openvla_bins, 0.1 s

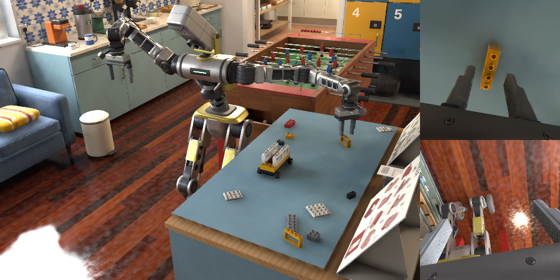R -421 -291 1966, 5 89 45, -85 -20 49, 110. L 621 -35 1880, 6 89 45, -98 14 -16, 40. Base. Camera 1743, -5 -89 -45

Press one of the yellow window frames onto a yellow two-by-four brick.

128 128 128 128 128 128 255 128 128 128 128 128 128 93 128 128 128
